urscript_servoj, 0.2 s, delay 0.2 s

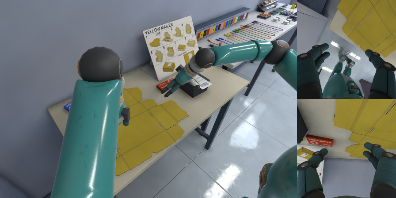R joints 129 49 -81 91 -103 72 147, 646 -10 927, 51 14 -85, -30 96 -1, 91, tips 0 -57 146, 12 51 147, -12 51 147. L joints 153 98 -93 99 -66 106 -19, 464 361 1048, 7 -3 -100, 58 -81 7, 92, tips 0 57 146, 12 -52 147, -12 -52 147. Torso joints 335. Base. Camera 201 453 1444, 58 -44 -68, -60 -80 0
servoj([2.2595, 0.8514, -1.4090, 1.5881, -1.7943, 1.2628, 2.5705]) # right
rq_move(70) # right
set_thumb([0.000, -0.057, 0.146]) # right
set_index([0.012, 0.051, 0.147]) # right
set_middle([-0.012, 0.051, 0.147]) # right
servoj([2.6675, 1.7018, -1.6210, 1.7312, -1.1467, 1.8527, -0.3234]) # left
rq_move(70) # left
set_thumb([0.000, 0.057, 0.146]) # left
set_index([0.012, -0.052, 0.147]) # left
set_middle([-0.012, -0.052, 0.147]) # left
set_torso([0.335])
set_base([0.000, 0.000, 0.0000])

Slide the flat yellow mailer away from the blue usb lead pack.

servoj([2.2243, 0.8262, -1.4191, 1.5300, -1.8179, 1.2252, 2.5393]) # right
rq_move(132) # right
set_thumb([0.000, -0.044, 0.145]) # right
set_index([0.012, 0.032, 0.146]) # right
set_middle([-0.012, 0.032, 0.146]) # right
servoj([2.5666, 1.6666, -1.6532, 1.6597, -1.2403, 1.6993, 0.0837]) # left
rq_move(129) # left
set_thumb([0.000, 0.044, 0.146]) # left
set_index([0.012, -0.033, 0.147]) # left
set_middle([-0.012, -0.033, 0.147]) # left
